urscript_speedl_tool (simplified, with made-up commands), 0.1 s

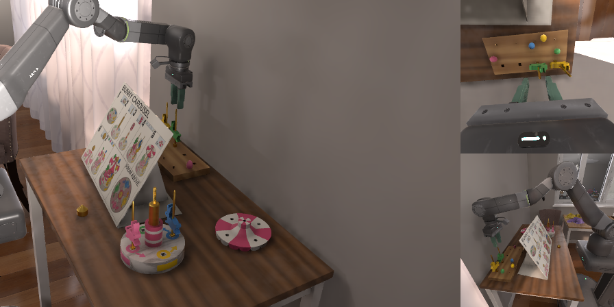R -126 577 1497, 0 100 0, -56 0 83, 35. Base. Camera 1570, 5 45 89, 99 -10 0

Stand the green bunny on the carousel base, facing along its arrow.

speedl(in_tool([0.000, -0.004, 0.050, 0.00, 0.00, 0.00]), a=5)
rq_move(174)
set_base([0.000, 0.000, 0.00])
